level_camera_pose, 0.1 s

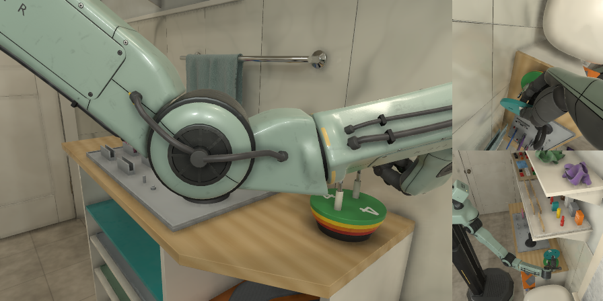R 284 152 534, -32 2 95, 18 98 4, 5, tips 19 42 148, 32 64 149, 8 67 149, -13 51 67. Base. Camera 345, 0 29 96, 100 -1 0
R571538383468502595518598504005t500500500i500500500m500500500r500500500 B500500500

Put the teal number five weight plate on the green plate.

R571538383469501595515599503000t508536483i496484493m498482491
